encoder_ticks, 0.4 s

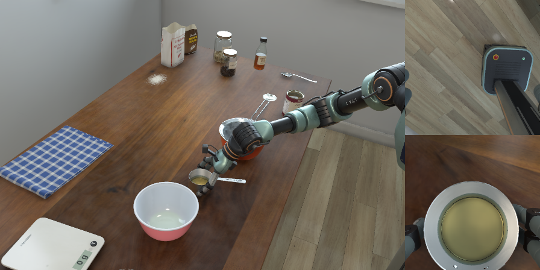R joints -10 44 106 -155 65 -53, 494 -466 31, 51 -20 -84, -37 -93 0, 81, tips 0 -54 145, 12 44 146, -12 45 146. L joints 13 121 139 -59 77 -49, 314 326 345, 0 0 -100, 0 -100 0, 126, tips 0 75 145, 12 -74 147, -12 -74 147. Torso joints 681. Camera 871 367 899, -32 -74 -60, -93 35 7
1937,2553,3257,283,2783,1442,81,0,-54,145,12,44,146,-12,45,146,2194,3422,3626,1375,2921,1496,126,0,75,145,12,-74,147,-12,-74,147,681

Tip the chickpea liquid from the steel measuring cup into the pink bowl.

1939,2551,3254,282,2781,1440,60,0,-47,145,12,39,147,-12,39,147,2193,3424,3626,1376,2920,1495,126,0,75,145,12,-74,147,-12,-74,147,681
